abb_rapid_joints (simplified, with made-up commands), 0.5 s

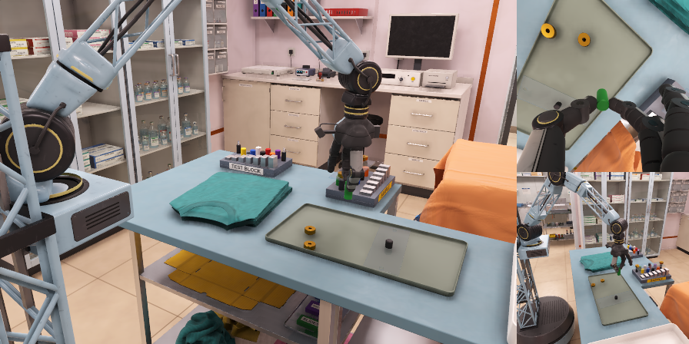R joints 36 38 -4 93 7 48 -76, 627 -449 141, 4 2 -100, 85 53 5, 16, tips 0 -21 175, 30 98 175, 0 18 177, -30 98 175. Torso joints 504. Base. Camera -392 -757 537, 81 47 -34, 50 -86 0
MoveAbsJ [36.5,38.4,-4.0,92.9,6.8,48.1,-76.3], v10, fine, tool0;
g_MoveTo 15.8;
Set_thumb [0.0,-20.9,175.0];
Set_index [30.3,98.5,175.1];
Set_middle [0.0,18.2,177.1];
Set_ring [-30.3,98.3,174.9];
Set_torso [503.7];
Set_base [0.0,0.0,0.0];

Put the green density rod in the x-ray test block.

MoveAbsJ [25.3,38.6,-2.3,92.5,5.4,47.6,-66.7], v400, fine, tool0;
g_MoveTo 1.1;
Set_thumb [0.0,-8.4,170.3];
Set_index [30.3,95.2,176.0];
Set_middle [0.0,-2.0,169.0];
Set_ring [-30.3,95.5,175.8];
Set_base [0.1,0.0,0.0];
